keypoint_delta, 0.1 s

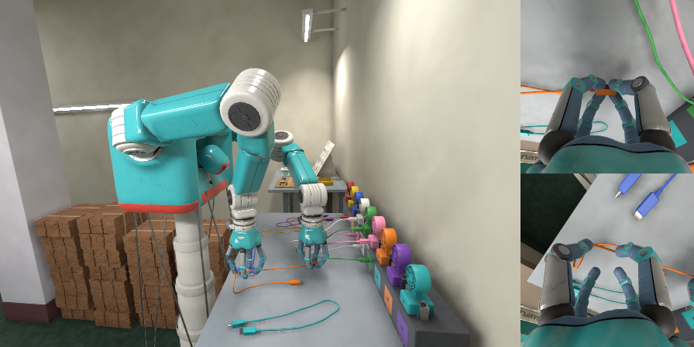R -55 404 674, 0 100 0, 99 0 -16, 45, tips 0 -35 125, 24 0 123, 0 24 123, -24 0 123. L 140 430 738, 0 100 0, 52 0 85, 12, tips 0 12 120, 12 0 121, 0 -13 121, -13 0 122. Base. Camera 465, -1 19 98, 100 5 0

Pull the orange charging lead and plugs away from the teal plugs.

R516499468493500502502501501t500499500i501500500m500501500r499500500 L500499502491501491509501508t500469472i459500455m500541454r542500452 B500500500
